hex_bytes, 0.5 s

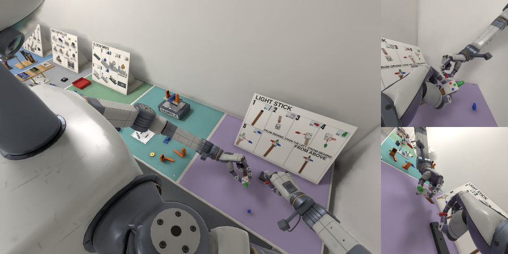R 292 708 295, -9 87 49, -37 -49 79, 1, tips 17 34 106, 19 55 108, 7 45 63, -10 43 56, -22 42 51. L 205 714 315, 46 50 -73, -81 58 -12, 16, tips 15 -24 124, 15 -65 125, 7 -44 66, -10 -42 59, -22 -41 53. Base. Camera 810, -4 76 65, 100 5 0

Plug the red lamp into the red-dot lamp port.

A219058705FDA3975EFFF8008008008008008008008008008008008008008008007C287885F6F66EE944FF1800800800800800800800800800800800800800800800800800800
